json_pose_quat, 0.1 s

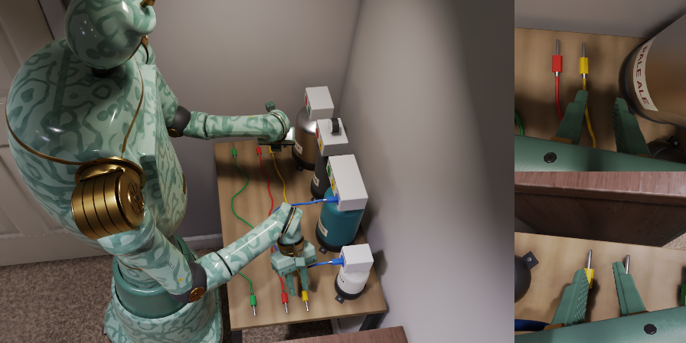R 420 -226 835, 12 -50 -86, -95 -31 5, 29. L 441 254 875, 18 44 -88, 97 -21 9, 29. Base. Camera 231 -726 1998, 9 61 -79, 99 -13 1
{"right": {"position": [0.420, -0.226, 0.835], "rotation": [0.177, 0.785, -0.559, 0.201], "gripper": 0.029}, "left": {"position": [0.441, 0.254, 0.875], "rotation": [0.118, -0.748, -0.617, -0.215], "gripper": 0.029}, "base": [0.000, 0.000, 0.000]}

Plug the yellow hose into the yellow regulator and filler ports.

{"right": {"position": [0.432, -0.202, 0.829], "rotation": [0.204, 0.739, -0.599, 0.232]}, "left": {"position": [0.437, 0.281, 0.849], "rotation": [0.151, -0.711, -0.660, -0.190]}}
